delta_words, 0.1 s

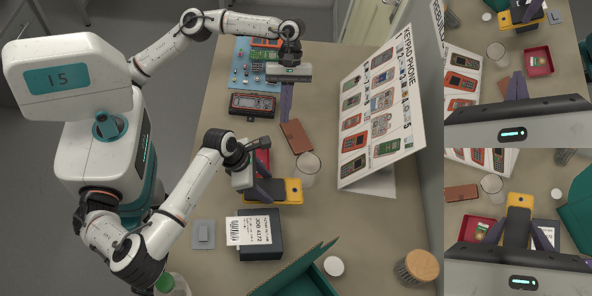R 99 908 435, 48 88 -1, -2 0 -100, 66. L 164 892 660, -3 85 -53, -100 1 7, 0. Base. Camera 1053, -2 85 53, 100 3 0

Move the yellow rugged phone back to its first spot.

R right 50 up 1 near 11 tipright 1 close 10 L right 0 open 5 B500500500
